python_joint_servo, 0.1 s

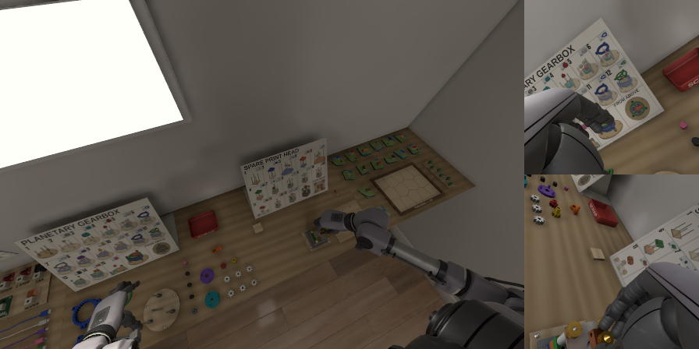R joints -38 49 122 52 -40 -22, 293 -357 129, 0 0 -100, 78 63 0, 14, tips 15 32 124, 22 61 126, 5 60 126, -11 40 66, -27 38 60. L joints -19 19 133 11 -76 13, 369 320 220, 0 0 -100, -100 0 0, 96, tips 15 12 123, 26 -105 124, 5 -106 125, -16 -106 122, -40 -102 103. Torso joints 711. Base. Head -28 58. Camera 221 -32 910, 47 -25 -85, -47 -88 0
right.servo_j([-0.666, 0.860, 2.133, 0.899, -0.703, -0.381])
right.gripper.move(0.014)
right.move_thumb(0.015, 0.032, 0.124)
right.move_index(0.022, 0.061, 0.126)
right.move_middle(0.005, 0.060, 0.126)
right.move_ring(-0.011, 0.040, 0.066)
right.move_little(-0.027, 0.038, 0.060)
left.servo_j([-0.332, 0.335, 2.327, 0.190, -1.328, 0.234])
left.gripper.move(0.096)
left.move_thumb(0.015, 0.012, 0.123)
left.move_index(0.026, -0.105, 0.124)
left.move_middle(0.005, -0.106, 0.125)
left.move_ring(-0.016, -0.106, 0.122)
left.move_little(-0.040, -0.102, 0.103)
torso.move(0.711)
base.move(0.000, 0.000, 0.000)
head.move(-0.488, 1.013)

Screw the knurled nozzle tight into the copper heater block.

right.servo_j([-0.667, 0.861, 2.133, 0.899, -0.702, -0.380])
right.gripper.move(0.000)
right.move_thumb(0.015, 0.034, 0.124)
right.move_index(0.021, 0.056, 0.126)
right.move_middle(0.005, 0.057, 0.126)
